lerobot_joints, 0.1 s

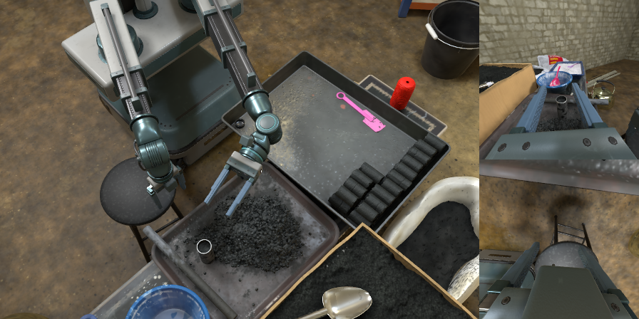R joints 22 56 55 0 -90 -22, 523 -364 432, 0 0 -100, 0 -100 0, 80. L joints -24 132 146 80 -52 97, 731 -332 638, 25 -96 -14, -97 -25 1, 52. Torso joints 182. Camera 1102 -563 1590, -39 32 -86, 68 73 -4
{"right_j1.pos": 22.2, "right_j2.pos": 55.5, "right_j3.pos": 55.5, "right_j4.pos": 0.0, "right_j5.pos": -90.0, "right_j6.pos": -22.2, "right_grip.pos": 100, "left_j1.pos": -23.8, "left_j2.pos": 132.4, "left_j3.pos": 145.8, "left_j4.pos": 80.1, "left_j5.pos": -52.0, "left_j6.pos": 96.7, "left_grip.pos": 65, "t1.pos": 181.9}

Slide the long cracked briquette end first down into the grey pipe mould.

{"done": true}
